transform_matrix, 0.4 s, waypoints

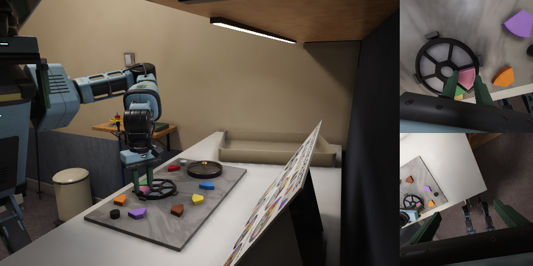R 464 27 1119, 0 0 -100, 0 -100 0, 110. L 404 357 816, 1 0 -100, -30 -95 -1, 32. Base. Camera 1040 -140 1200, -61 75 -26, 78 63 -1
right matrix: 1.000 -0.001 0.000 0.464 -0.001 -1.000 0.000 0.027 0.000 0.000 -1.000 1.119; gripper: 0.110
left matrix: 0.955 -0.297 0.011 0.404 -0.297 -0.955 0.003 0.357 0.010 -0.006 -1.000 0.816; gripper: 0.032
base: 0.000 0.000 0.000

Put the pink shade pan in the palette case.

left gripper: 0.045
base: -0.001 0.000 0.000
